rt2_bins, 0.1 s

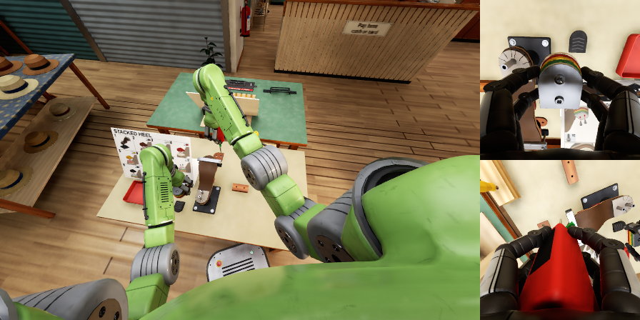R 572 -62 331, 0 0 -100, -69 72 0, 20, tips 20 -18 146, 18 18 145, -18 17 145, -18 -18 145. L 454 158 174, -1 0 -100, 43 90 -1, 51, tips 19 33 146, 18 -33 146, -18 -34 146, -18 34 146. Base. Camera 102 -19 859, 52 -16 -84, -28 -96 0

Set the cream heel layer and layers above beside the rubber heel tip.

0 128 128 128 128 128 128 245 128 128 128 128 128 128 128 128 128 128 128 128 131 136 117 128 128 128 182 128 128 128 128 128 128 128 128 128 128 128 128 128 128 128
